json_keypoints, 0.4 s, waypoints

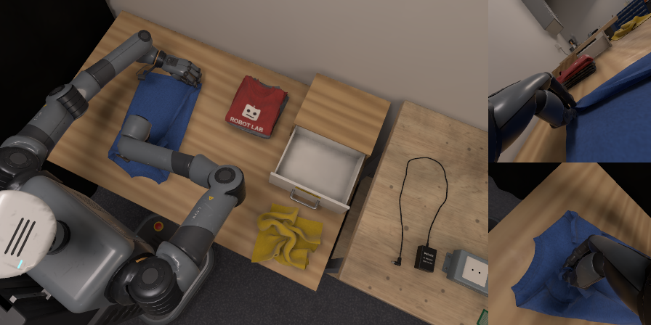R 347 160 33, 4 -42 -91, -8 90 -42, 3, tips 15 38 123, 24 56 125, 6 59 124, -14 61 123. L 670 214 27, 16 -47 -87, -30 81 -50, 3, tips 17 -37 122, 24 -55 125, 6 -57 125, -14 -60 122. Base. Camera 221 -353 1196, 25 18 -95, 58 -81 0
{"right": {"points": [342.5, 210.0, 141.6, 348.4, 149.7, 37.4, 346.5, 170.3, 27.9], "thumb": [14.6, 38.0, 122.7], "index": [24.3, 55.7, 124.8], "middle": [5.6, 58.8, 124.0], "ring": [-13.8, 60.7, 122.7]}, "left": {"points": [651.0, 270.6, 130.7, 667.1, 223.5, 20.9, 673.9, 205.0, 32.2], "thumb": [17.0, -36.7, 122.2], "index": [24.2, -54.6, 124.8], "middle": [5.6, -57.1, 125.0], "ring": [-13.7, -60.0, 122.3]}, "base": [0.0, 0.0, 0.000]}

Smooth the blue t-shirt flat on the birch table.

{"right": {"points": [339.0, 213.5, 143.3, 346.3, 142.6, 42.9, 341.1, 193.0, 21.9], "thumb": [16.7, 21.6, 123.5], "index": [26.0, 72.5, 124.8], "middle": [5.6, 71.9, 124.9], "ring": [-14.4, 72.5, 120.5]}, "left": {"points": [649.3, 274.0, 132.5, 659.4, 244.9, 13.4, 675.9, 199.6, 38.3], "thumb": [17.0, -20.7, 123.2], "index": [25.2, -70.6, 124.8], "middle": [5.6, -70.8, 124.2], "ring": [-14.3, -70.8, 120.5]}, "base": [0.0, 0.0, -0.001]}
